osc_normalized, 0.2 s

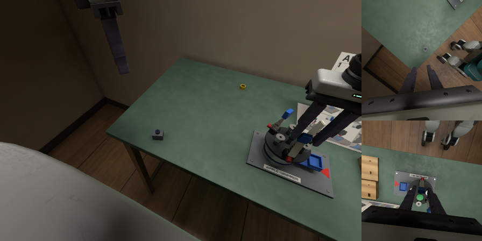R 489 -148 181, 0 0 -100, -1 100 0, 39. L 400 329 306, 0 0 -100, -61 -79 0, 36. Base. Camera 140 35 511, 59 29 -76, 44 -90 0

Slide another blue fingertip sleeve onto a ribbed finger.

[-0.004, -0.002, 0.000, 0.002, -0.004, 0.000, 0.28, 0.000, 0.000, 0.000, 0.000, 0.000, 0.000, 0.44, 0.000, 0.000, 0.000]
